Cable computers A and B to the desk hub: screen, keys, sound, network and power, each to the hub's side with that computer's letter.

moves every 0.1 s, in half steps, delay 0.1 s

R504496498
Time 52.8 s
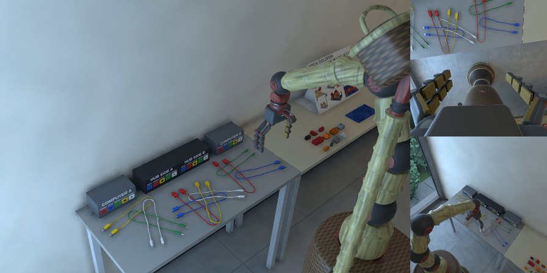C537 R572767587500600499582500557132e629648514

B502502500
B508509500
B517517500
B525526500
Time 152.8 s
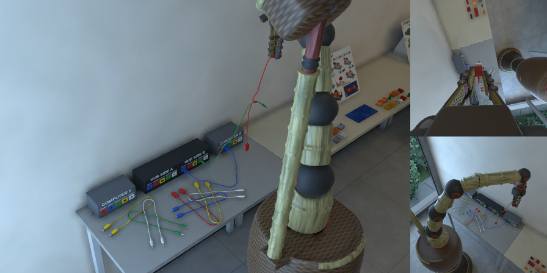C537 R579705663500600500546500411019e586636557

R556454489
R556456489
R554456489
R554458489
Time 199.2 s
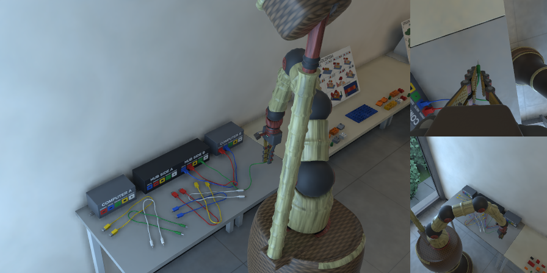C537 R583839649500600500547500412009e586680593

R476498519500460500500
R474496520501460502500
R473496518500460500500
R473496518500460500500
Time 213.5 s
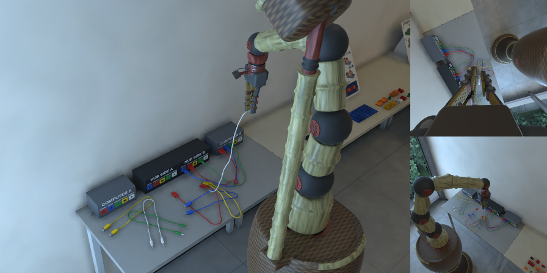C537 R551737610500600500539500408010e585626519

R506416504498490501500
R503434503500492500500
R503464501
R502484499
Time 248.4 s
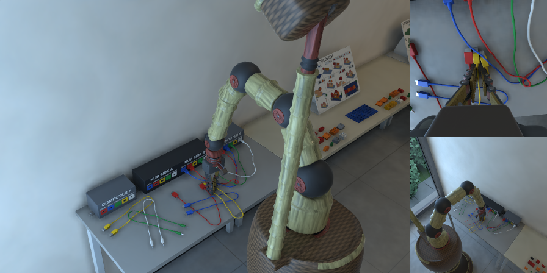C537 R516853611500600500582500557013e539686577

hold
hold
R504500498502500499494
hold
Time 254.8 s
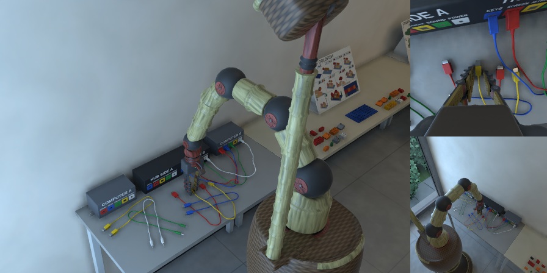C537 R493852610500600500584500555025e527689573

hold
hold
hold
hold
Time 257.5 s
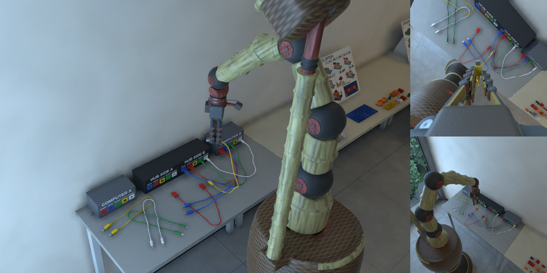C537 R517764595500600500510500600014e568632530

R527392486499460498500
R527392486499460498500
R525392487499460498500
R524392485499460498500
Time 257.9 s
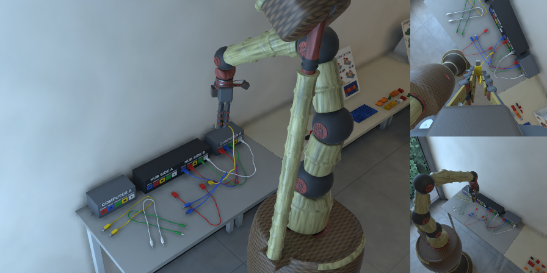C537 R521743592500600500483500598014e578627519

R524396485499462498500
R523402488500464500500
R519420489497470499500
R516438493497478499500
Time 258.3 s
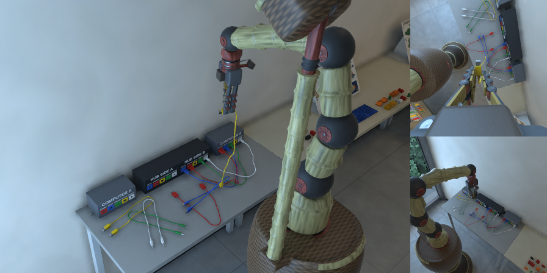C537 R525724589500600501458499591014e586624509

R510464498499488498500
hold
R504496498500498500500
hold
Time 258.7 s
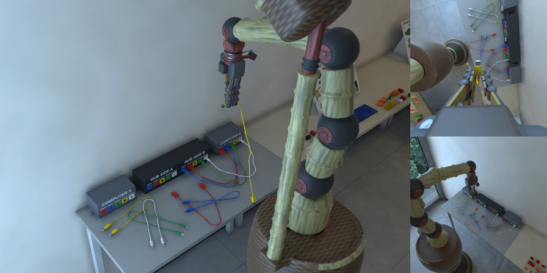C537 R527718589500600500451500587014e588624507

hold
hold
hold
hold
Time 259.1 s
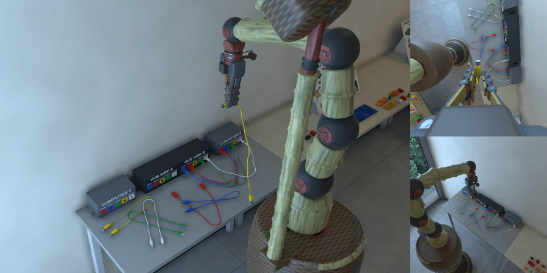C537 R527718589500600500451500587014e588624507

hold
R504498500
hold
hold
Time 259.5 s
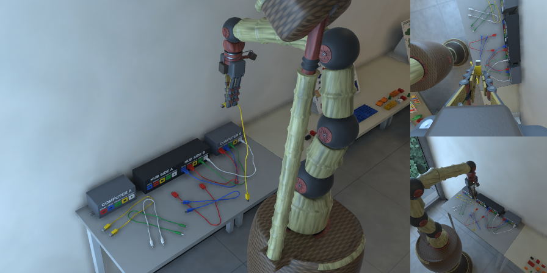C537 R527718589500600500451500587014e588624507

hold
hold
hold
hold
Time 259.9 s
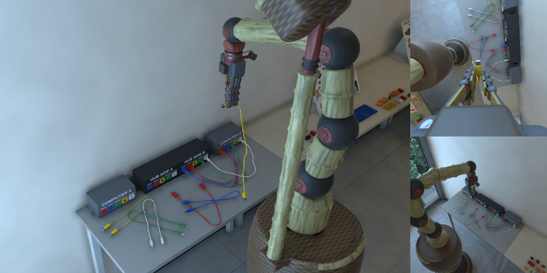C537 R527718589500600500451500587014e588624507

hold
hold
hold
hold
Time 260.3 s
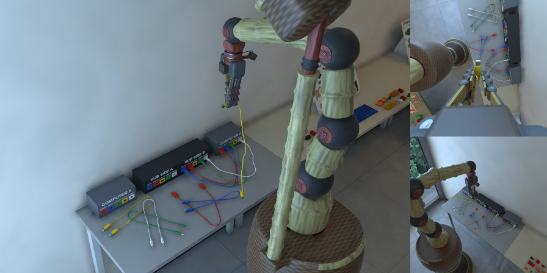C537 R527718589500600500451500587014e588624507

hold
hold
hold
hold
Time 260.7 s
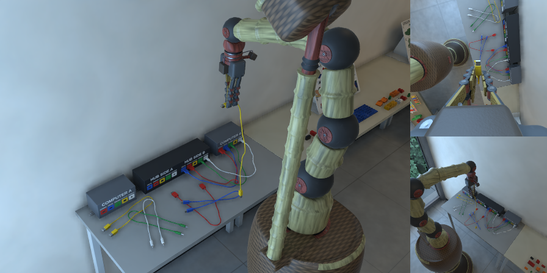C537 R527718589500600500451500587014e588624507

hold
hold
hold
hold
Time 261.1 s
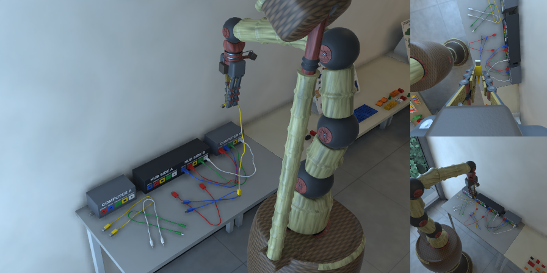C537 R527718589500600500451500587014e588624507

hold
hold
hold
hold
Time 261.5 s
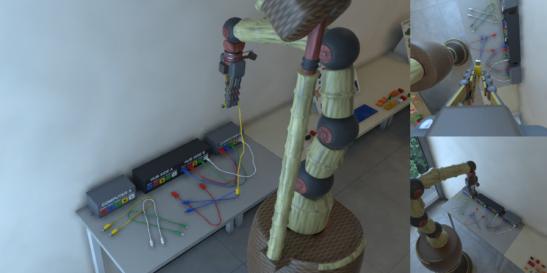C537 R527718589500600500451500587014e588624507

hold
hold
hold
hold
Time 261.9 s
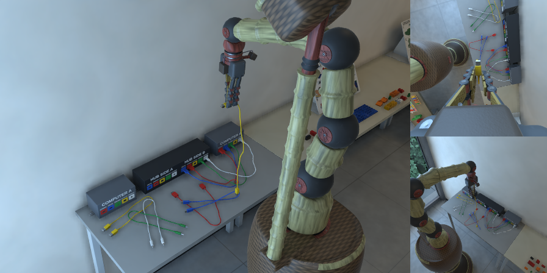C537 R527718589500600500451500587014e588624507

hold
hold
R518496512500494500500
R535496526500486500500
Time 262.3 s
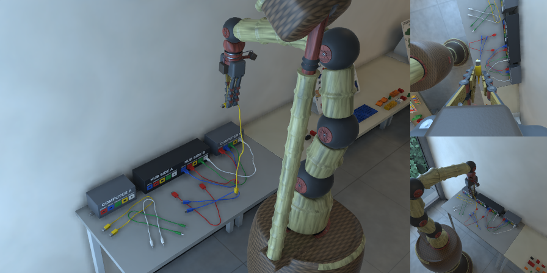C537 R527718589500600500451500587014e588624507

R546498535500482500500
R548498534500482500500
R545498533502482499500
R545496533502480499500
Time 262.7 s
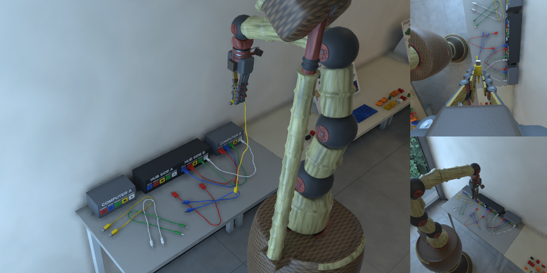C537 R535718596500600499441500581014e587624508

R559496544502480499500
R575496557501482497500
R585498565501482497500
R586498567501482497500
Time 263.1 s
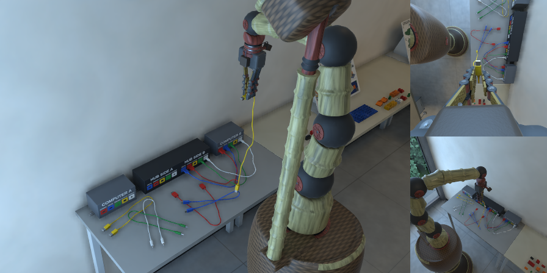C537 R547718605500600500430500572014e587624511

R585498565502482499500
R585496563502482499500
R585496563502482499500
R585498563501480497500
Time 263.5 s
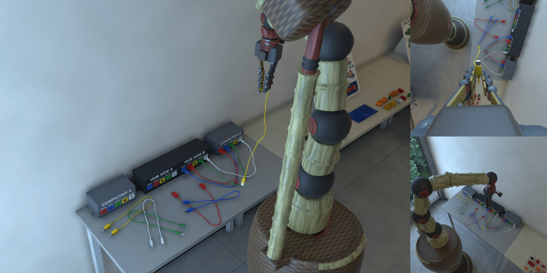C537 R563718619499600500422500562014e587625518

R585504563501480497500
R580510563501482497500
R566516552502482499500
R552522538502482499500
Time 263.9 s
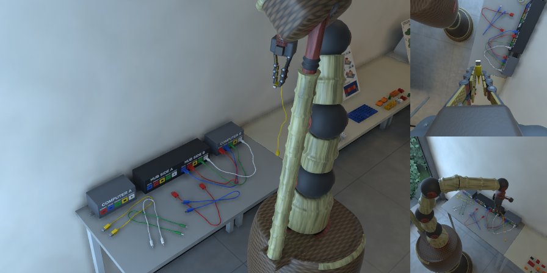C537 R580720632499600499414500551014e588627529

R541528530501482497500
R539532529501482497500
R539536529502482499500
R536540523502484499500
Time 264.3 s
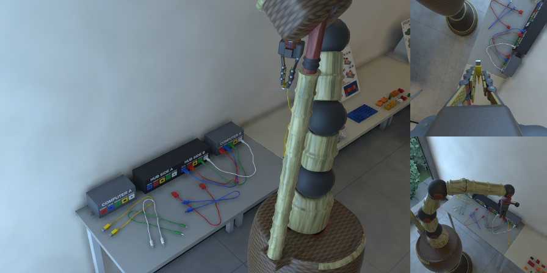C537 R588726639500600499408500540014e589629537

R514544487502496499500
R485550445502510499500
R465550419502526499500
R459550417500534500500
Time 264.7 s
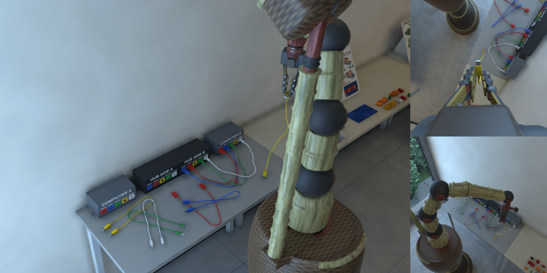C537 R590737636500600500408500540014e590630538

R461552430498540501500
R462556443498540501500
R461558451498540501500
R460556454501540502500
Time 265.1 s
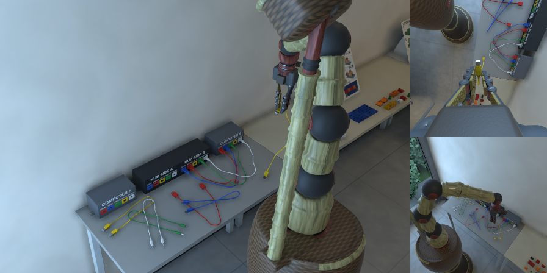C537 R582748622501600500423501563014e588629530

R459554457501540502500e489500500
R456552458501540502500e488500507
R454550465501540502500
R454550470501540502500
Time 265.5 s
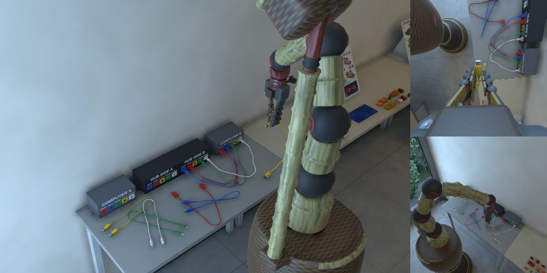C537 R573759614500600500443500582014e586629529

R454548474501540502500
R455548476501540502500
R455546483501540502500
R454546485499540503500
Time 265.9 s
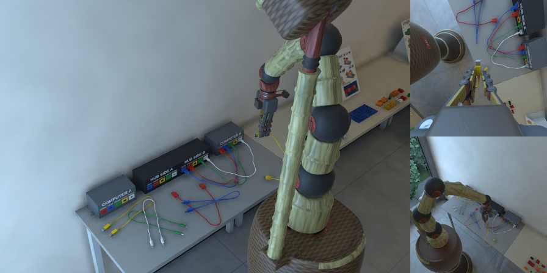C537 R564770610501600500468500595014e583631532

R451544489499540503500
R453544492501540502500
R452544495501540502500
R451546498501540502500
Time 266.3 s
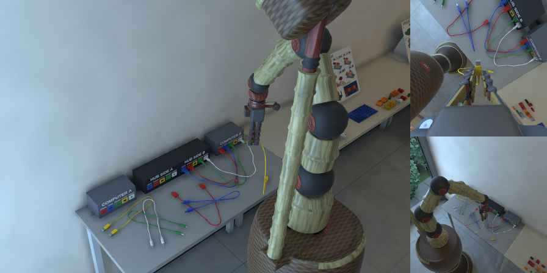C537 R554779608500600500496500600014e579634538

R451546502501542502500
R450550506501542502500
R448550512501540502500
R448552516501540502500
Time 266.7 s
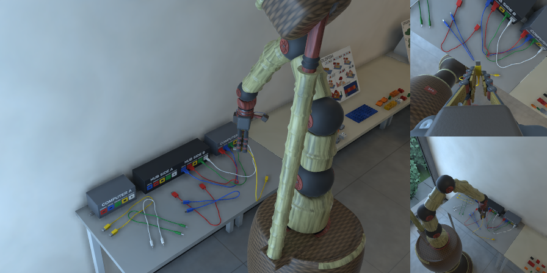C537 R544790609500600500525500597014e572639546

R448554521501540502500
R446560526501540502500
R442566532501538502500
R439572540501538502500
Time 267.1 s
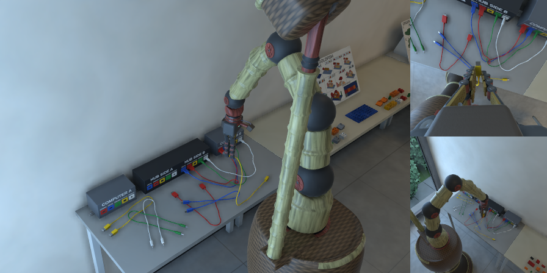C537 R533802613501600499550500586014e563647556

R438576547501536502500
R439578551501530502500
R441578554501524502500
R444578557503520503500
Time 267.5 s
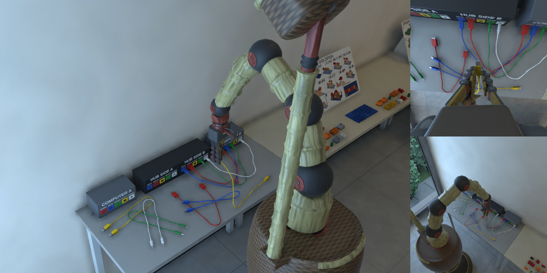C537 R520818623501600499569500572014e552661569

R446580561503514503500
R450580559503510501500
R454574555501506502500
R460566548
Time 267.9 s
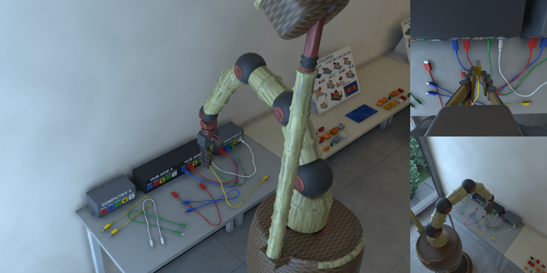C537 R509835635501600499576500565014e543679580

R472552536503502503500
R484538522
R494518511
hold
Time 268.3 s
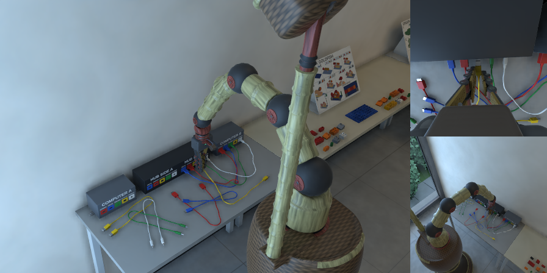C537 R503846641500600500577500564014e538692585

hold
hold
hold
hold
hold
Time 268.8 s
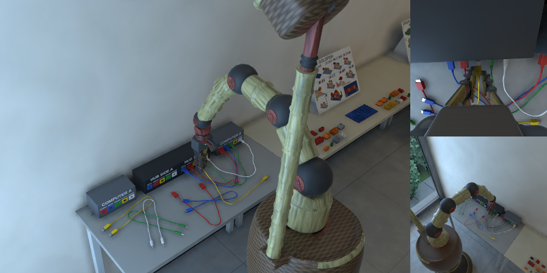C537 R503846641500600500577500564014e538693586

R500494500
hold
hold
hold
R499498503
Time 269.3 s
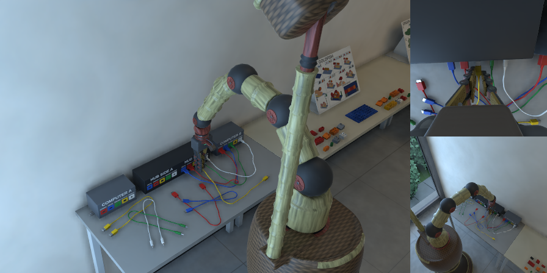C537 R503846642500600500577500564014e538693586

R496498506500498500500
R495498509
R493496510
R489496514
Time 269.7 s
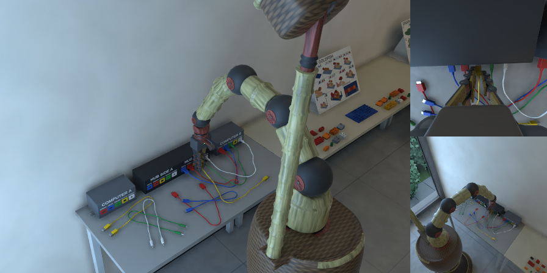C537 R502846643500600500576500565014e537694586

R485494520
R482494523
R479492527
R479490527
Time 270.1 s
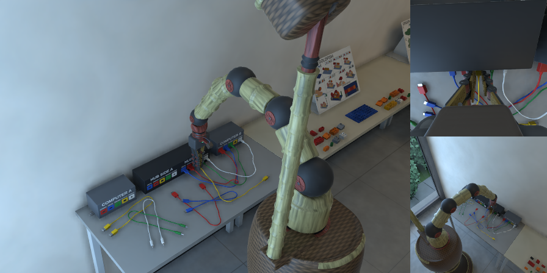C537 R500846645501600498576500565014e536696587

R484490522
R494494511
R501494502
R504496498
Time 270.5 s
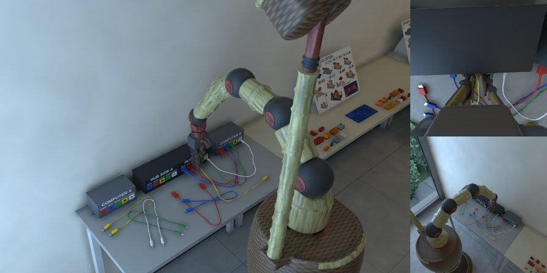C537 R499846646501600499576500565014e536698588

R505494496
R505494496
R505494496
hold
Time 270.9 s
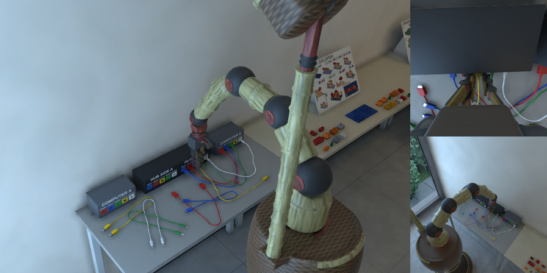C537 R499846646500600500576500565014e536696587

hold
R505494496500500500510
R505494496500500500506
hold
hold
